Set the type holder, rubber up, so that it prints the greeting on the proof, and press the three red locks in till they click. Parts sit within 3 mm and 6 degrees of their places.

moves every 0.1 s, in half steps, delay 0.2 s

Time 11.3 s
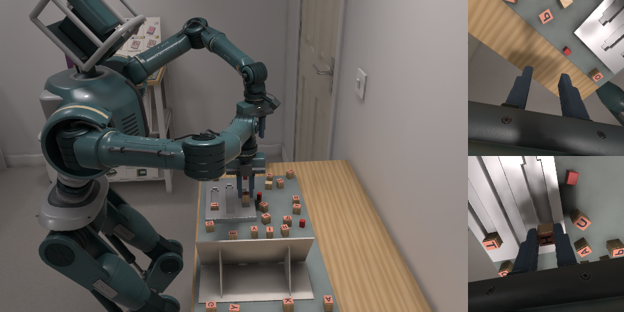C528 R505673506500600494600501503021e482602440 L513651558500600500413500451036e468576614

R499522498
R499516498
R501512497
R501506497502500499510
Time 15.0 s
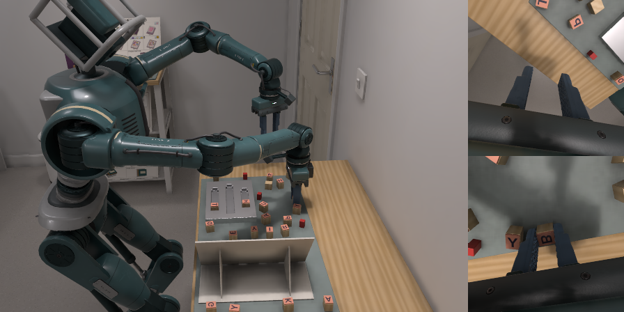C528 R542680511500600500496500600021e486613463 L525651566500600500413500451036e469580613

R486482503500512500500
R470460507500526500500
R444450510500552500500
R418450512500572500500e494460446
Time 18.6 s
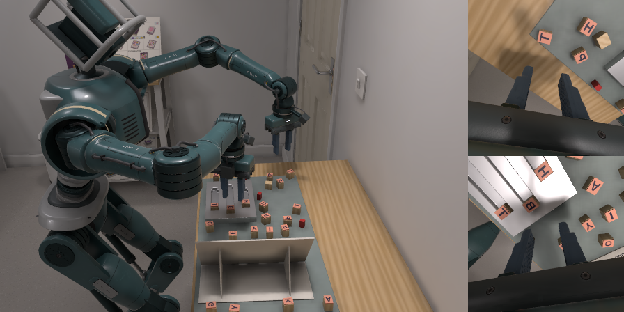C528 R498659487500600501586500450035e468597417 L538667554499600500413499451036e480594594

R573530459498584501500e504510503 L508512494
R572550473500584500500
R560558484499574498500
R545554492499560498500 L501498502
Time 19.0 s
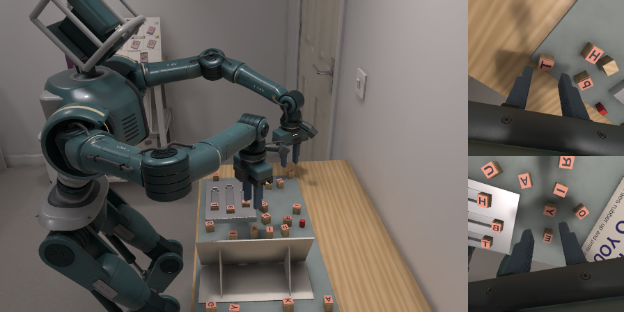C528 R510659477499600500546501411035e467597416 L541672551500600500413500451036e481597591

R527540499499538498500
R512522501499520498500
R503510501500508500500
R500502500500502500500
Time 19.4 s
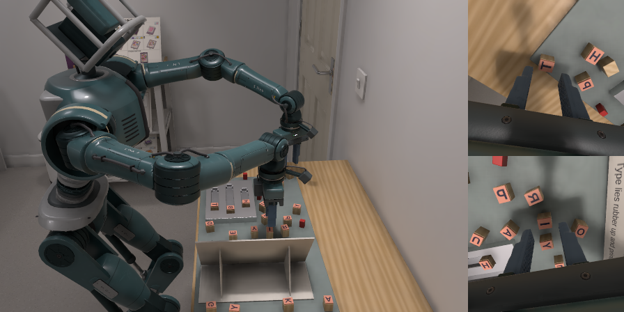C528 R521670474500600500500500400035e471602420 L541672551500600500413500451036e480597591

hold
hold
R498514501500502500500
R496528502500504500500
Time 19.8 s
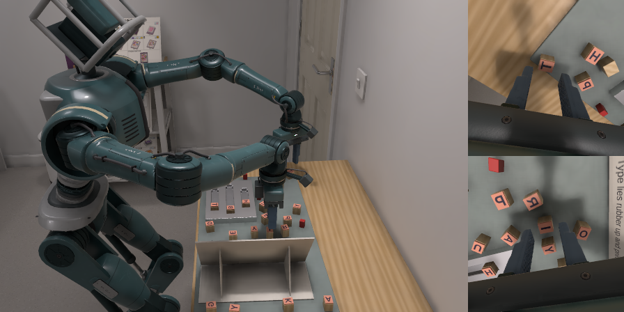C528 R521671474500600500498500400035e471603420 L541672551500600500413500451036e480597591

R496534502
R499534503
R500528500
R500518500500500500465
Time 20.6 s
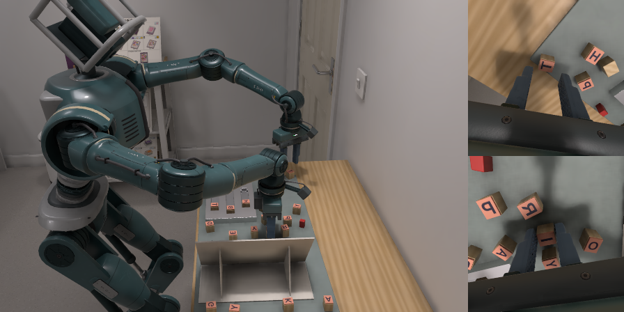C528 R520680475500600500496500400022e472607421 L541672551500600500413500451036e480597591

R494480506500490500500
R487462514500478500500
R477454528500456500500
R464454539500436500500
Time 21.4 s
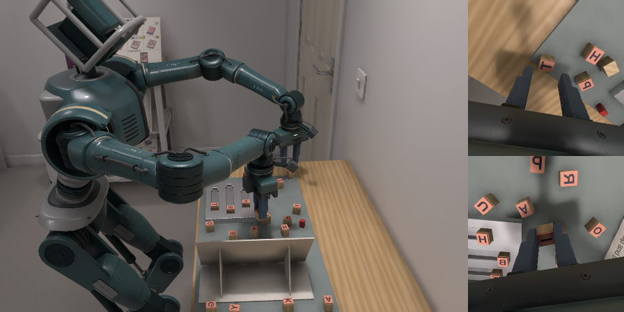C528 R511668485501600500549500413021e473601422 L541672551500600500413500451036e480597591

R451504553500414500500
R451508553500416500500
R457508546501426502500
R463508538501438502500e514498526
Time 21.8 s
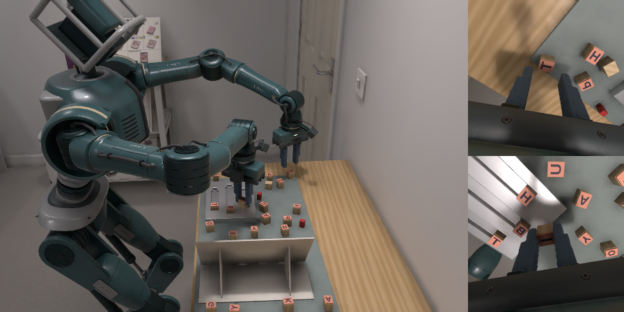C528 R500668497500600500592499462021e476601428 L541672551500600500413500451036e480597591

R477504526502460499500
R487502514502478499500
R496502505
hold
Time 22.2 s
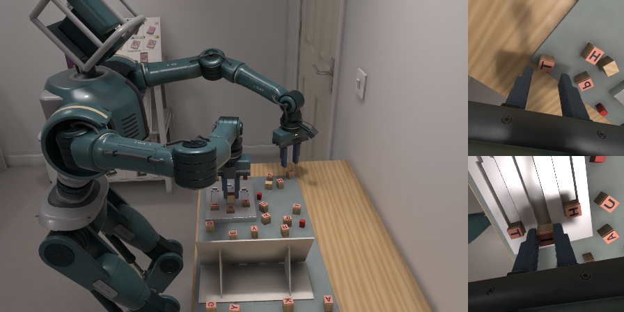C528 R493669504501600500600499501021e478601432 L541672551500600500413500451036e481597591

R500500500
hold
R499502498
R499514498
R500526500
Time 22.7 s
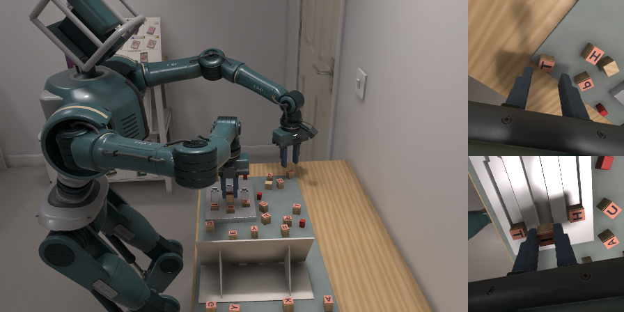C528 R493670504500600500600500503021e478601432 L541672551500600500413500451036e481597591

R502530499
R502528499
R499522498
R501516497
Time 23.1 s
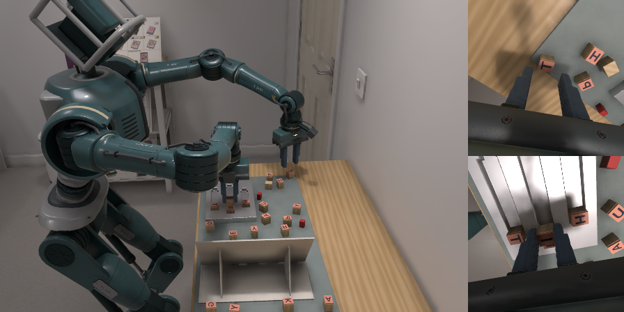C528 R493675504500600500600500503021e479604432 L541672551500600500413500451036e481597591

R500512496
R500506496500500500510
R499502498
hold
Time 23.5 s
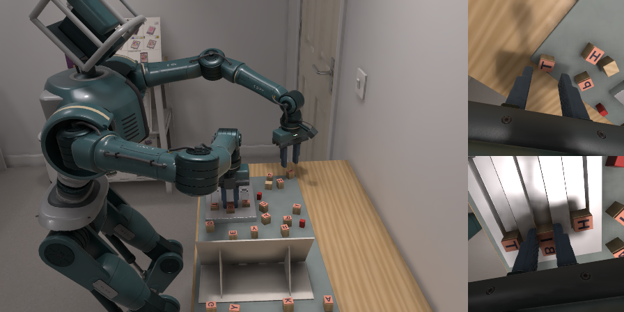C528 R493678503500600501600500503021e479606432 L541672551500600500413500451036e481597591

R500500500
R500496500
R500482500
R500466500
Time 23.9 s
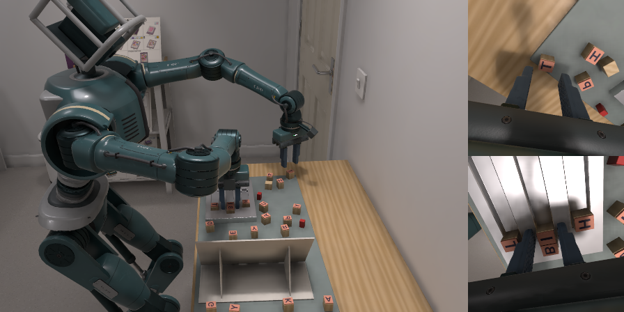C528 R493679503500600500600500503031e479606432 L541672551500600500413500451036e481597591

R500468500
R504480498
R510490493498510501500
R523492483498526501500
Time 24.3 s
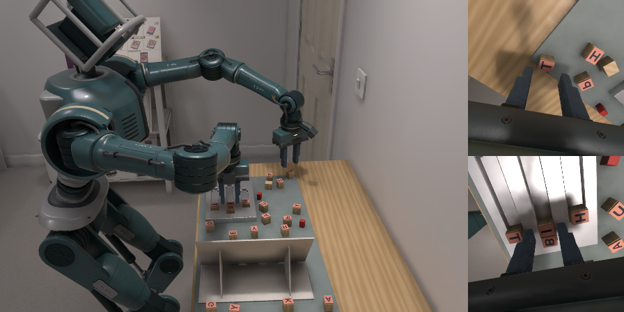C528 R493673503500600500600500503031e478603431 L541672551500600500413500451036e481597591

R545490469500546500500
R564486454500566500500
R577488445500582500500e488490482
R586492440500590500500
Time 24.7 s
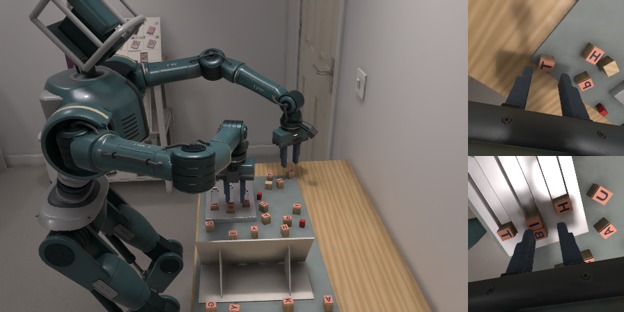C528 R500670498500600500597500477031e476602428 L541672551500600500413500451036e481597591

R588498439500590500500
R585504439499590498500
R575510446499580498500
R561512456500564500500
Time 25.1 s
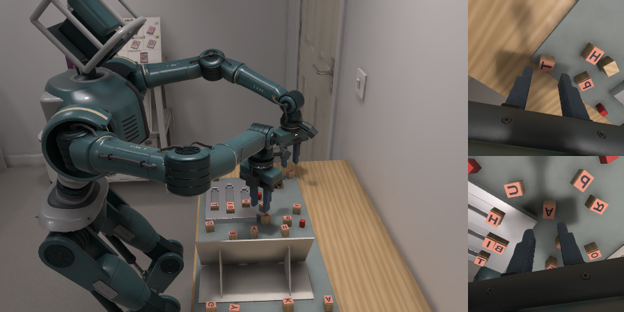C528 R519669485500600500561501421031e475602426 L541672551500600500413500451036e480597591

R539508472500542500500
R520504487499522498500
R509502495
R502502499
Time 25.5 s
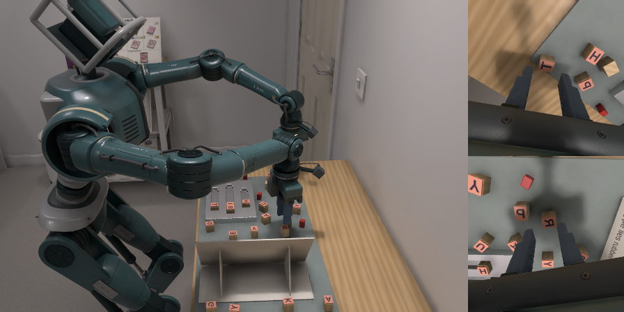C528 R530671477500600501523501403031e476604427 L541672551500600500413500451036e480598591

hold
hold
R498514501500502500500
R497528499
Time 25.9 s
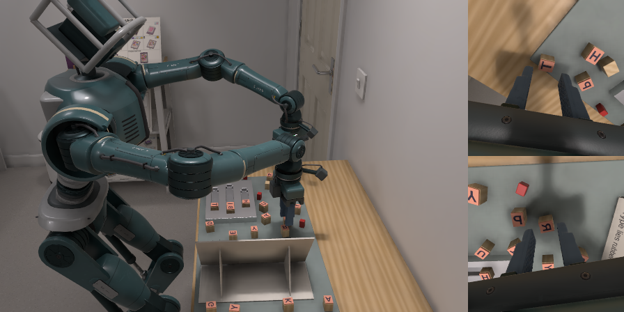C528 R531671477500600500522500402031e476604427 L541672551500600500413500451036e480598591

R499534498
R500534500
R501526502
R500518500500500500469
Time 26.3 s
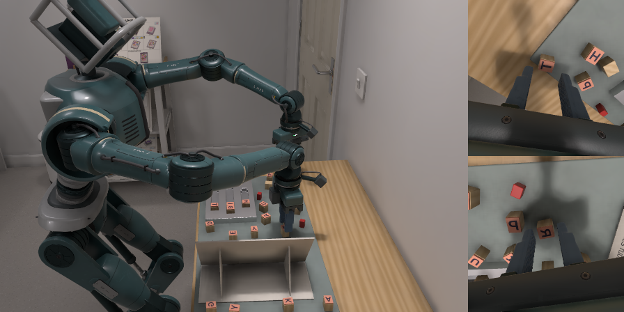C528 R531678477500600500521500402031e476607428 L541672551500600500413500451036e480598591

hold
hold
hold
R498496501
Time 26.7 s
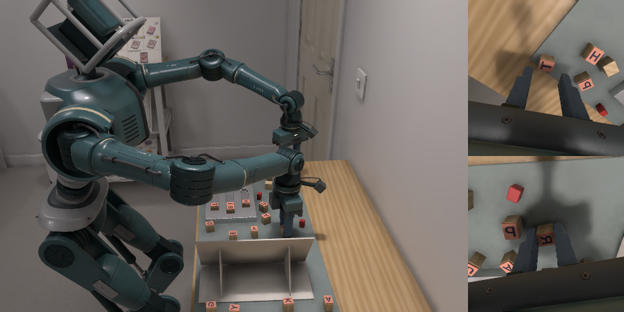C528 R531680477500600500521500402022e476608428 L541672551500600500413500451036e480598591

R486480503500490500500
R470462507500476500500
R443450517500452500500e485468476
R418448528498432501500e481468474
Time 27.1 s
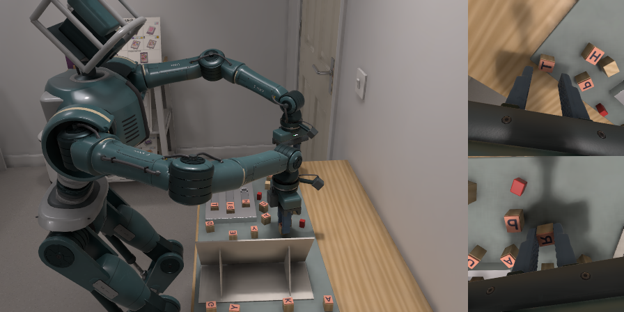C528 R527676477500600500529500404021e475606426 L541672551500600500413500451036e480598591

R406462546500420500500e486474482
R401480562501412502500
R408492579499406503500
R421504590499408503500
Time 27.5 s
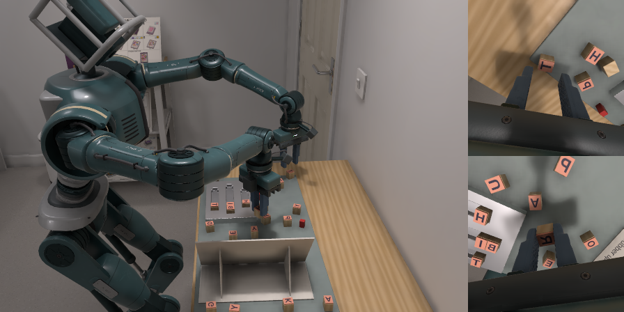C528 R508668487501600500577499436021e472600422 L541672551500600500413500451036e481597591

R442510587501420502500
R459512576503434501500
R477508551501458502500
R487504527500478500500
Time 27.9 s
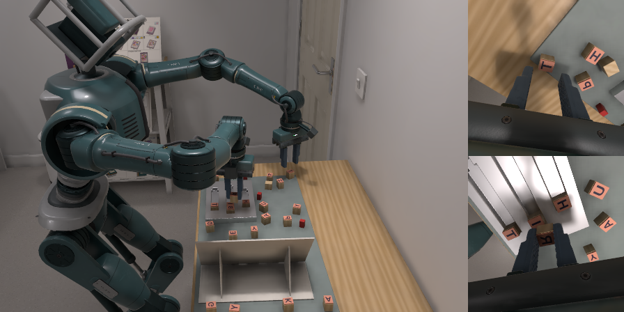C528 R494669505500600500600500492021e479601433 L541672551500600500413500451036e481597591

R495502512
R499500503502498499500
hold
hold
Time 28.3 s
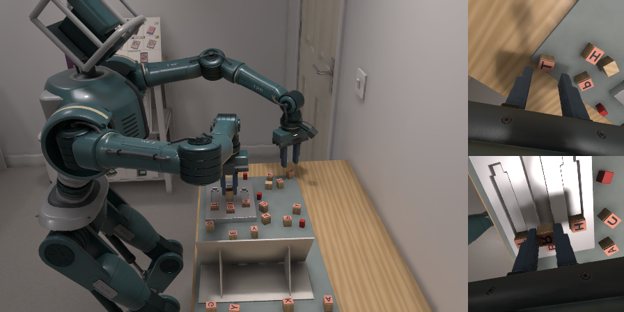C528 R493670509500600500600500503021e480602436 L541672551500600500413500451036e481597591

R502514499 L500508500
R501530497 L502516499
R501534497 L502524499
R500528500 L501528497500502500500
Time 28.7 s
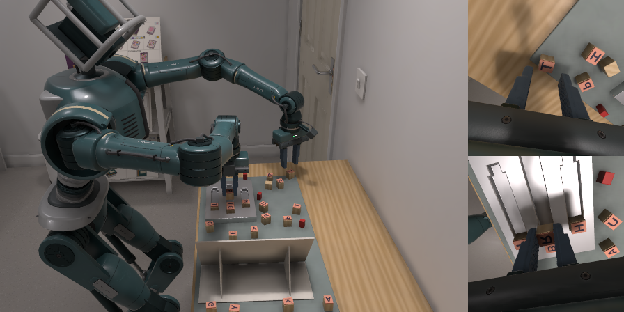C528 R493673508500600500600500503021e480604436 L541674551500600500413500451036e481598590

R499522498 L501528497
R500518496 L500524500
R500510496e499498498 L500520500
R501504497498500501510 L500514500500500500464
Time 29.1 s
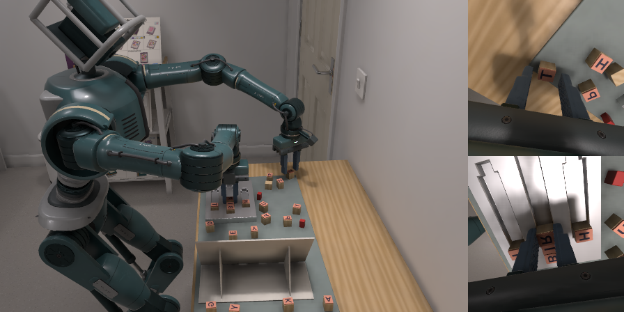C528 R493678508500600500600500503021e480606436 L541680551500600500412500452036e481602589

R501502497 L500506500
hold
hold
hold
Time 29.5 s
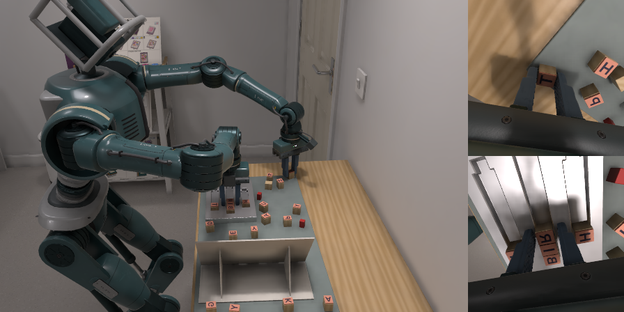C528 R493679507500600500600500503031e481606436 L541682551500600500412500452021e481603589

hold
R500498500
R500482500
R500466500
R500468500 L500500500
R502480499500502500504
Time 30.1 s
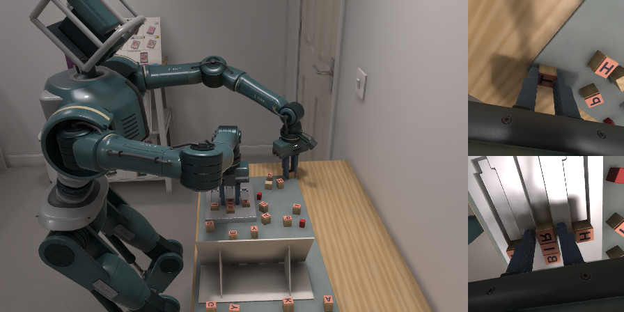C528 R493676507500600500600500503031e480604436 L541682551500600500412500452021e481603589

R503490494500512500500
R507494487500528500500
R510494476500554500500
R515492465500578500500
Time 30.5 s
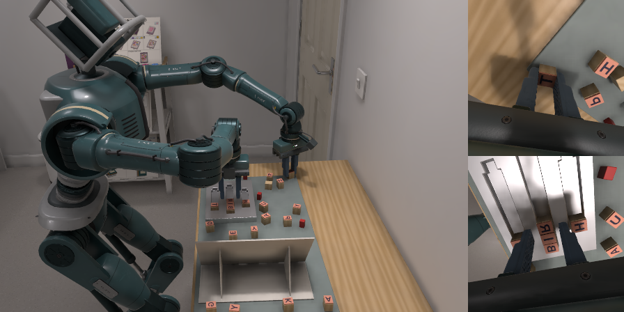C528 R494672507500600500600500496035e480603434 L541682551500600500412500452021e481603589

R518492457500594500500e481492465
R518492454500602500500e480488467 L499496498
R520492453500604500500 L489480492500502500500
R520492453500606500500 L475462484500506500500
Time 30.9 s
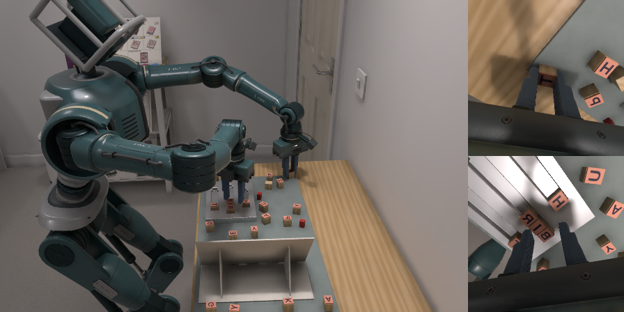C528 R497670499500600500579500439035e476601427 L541681551500600500412500452021e481603589

R519494451498608501500 L454450465500514500500
R519496451498606501500 L434450449500520500500
R522498452499606498500 L420460439500522500500
R522500452499606498500e481496476 L410474433498524501500
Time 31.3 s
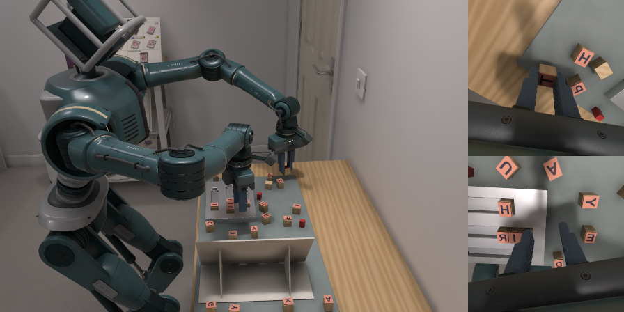C528 R501669488500600500511500401035e471601420 L534673545500600500409500459021e480593593

R521502450500606500500e478494476 L407488432499524503500
R521502450500608500500e479498477 L407496432501524502500e496472475
R519504451498606501500e483500482 L409504431501526502500
R520504453498606501500 L409508431500526500500
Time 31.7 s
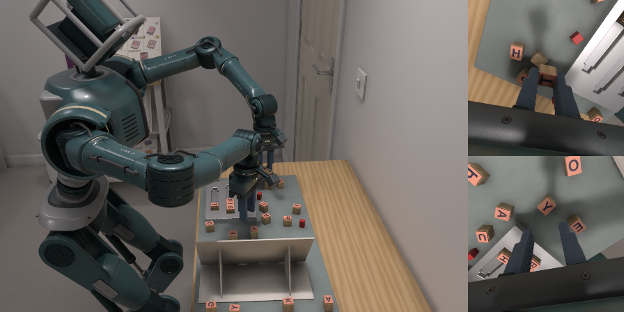C528 R506669477500600500435500424035e466601414 L514668531500600500403500475021e478586591

R518508454500606500500 L421512440498522501500
R520508453500606500500 L433510452498518501500
R519506458500592500500 L459508470500510500500
R514504467500574500500 L478504484500506500500
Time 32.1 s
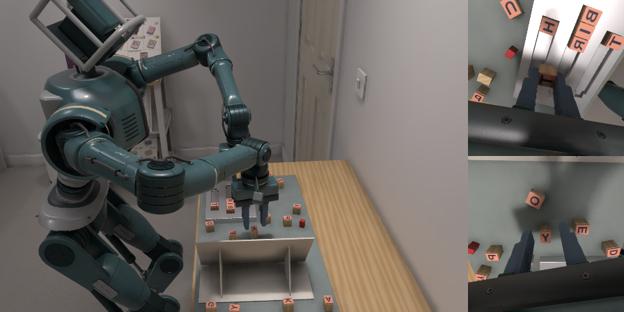C528 R510670467500600500400500495035e463602410 L496670517500600500400500493021e478584583

R508504477497550499500 L492502493
R505502488497526499500 L498500496
R503502496500510500500 L500500500
hold
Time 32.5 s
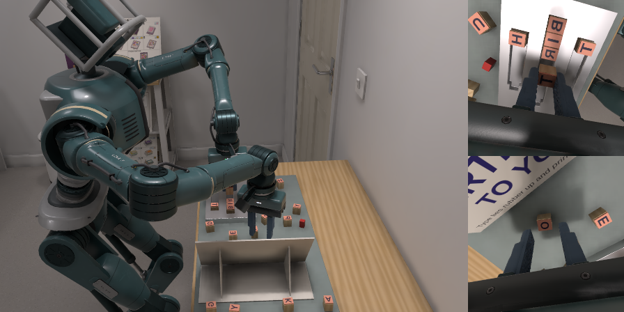C528 R513671460500600500409500542035e461603409 L492671514500600500400500497021e478584581

R500500500500500500500
hold
L500502500
R499506503500500500500 L502514499
R499514503500502500500 L501528497
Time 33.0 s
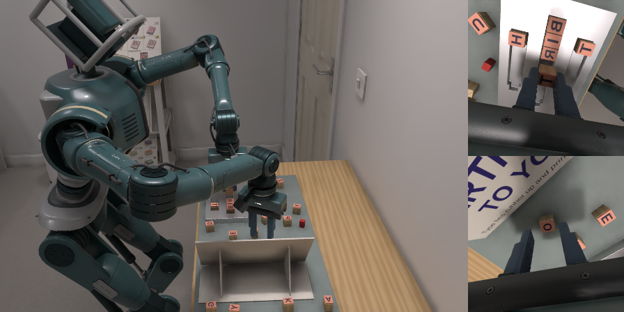C528 R513671460500600500410500545035e461603409 L491671514500600500400500497021e478584581

R498524501e505500504 L501532497
R500528500 L500528500
R501528502 L499522498
R500526500 L502516495
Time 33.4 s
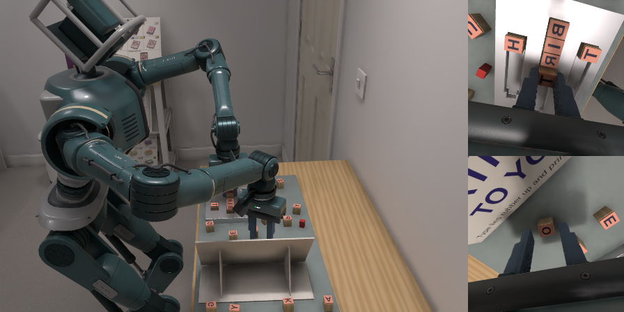C528 R513676461500600500411500545035e462603409 L492677514500600500400500497021e479588579

R500520500 L503510496
R500512500500500500465 L501506497500500500510
R500506500
hold
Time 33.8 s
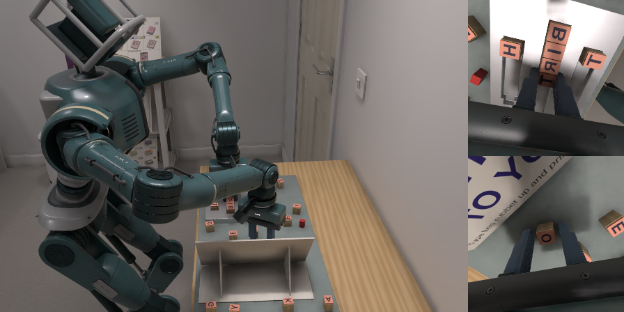C528 R513680461500600500411500545031e462605410 L492679513500600500400500497027e480589578

hold
L498496501
L498482501
L500466500500498500500
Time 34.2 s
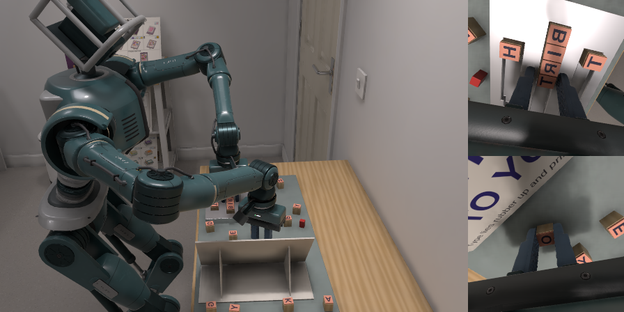C528 R513680461500600500411500545021e462605410 L492679513500600500400500497031e480589578

L503464501500488500500
R498498501 L507470505500476500500
R496482505500488500500 L515474510500452500500
R493464513500472500500 L522472516500430500500e492472506
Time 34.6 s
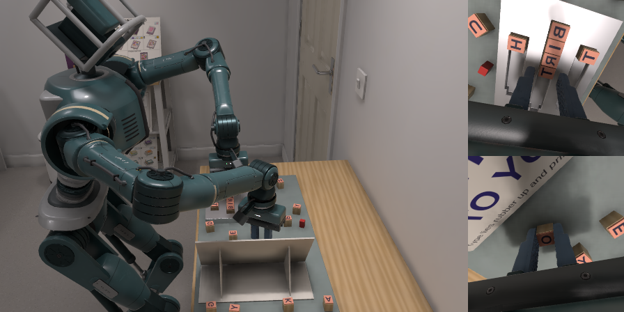C528 R513680461500600500411500545021e462605410 L492672513500600500401500488031e479585580

R484456525500446500500 L528474519498416501500e490470507
R476456536500422500500 L535476522498410501500
R473466542501406502500 L536478524500406500500
R471478547501398502500 L536482526500404500500
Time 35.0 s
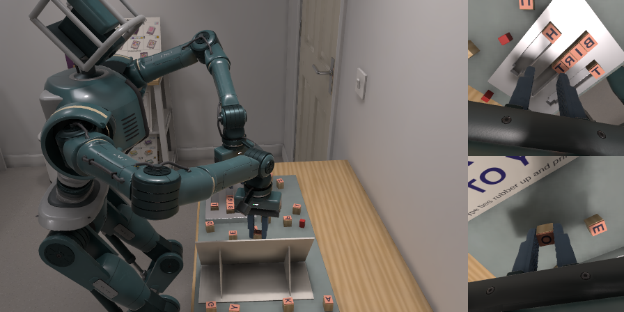C528 R510673465500600500401500516021e462603410 L497667517500600500420500440031e477580581

R467486549500394500500 L539488527500404500500
R469492548500394500500e516490517 L540492528500406500500
R469494548500392500500e518488520 L539498527500406500500
R467496549501392502500 L539502527500406500500
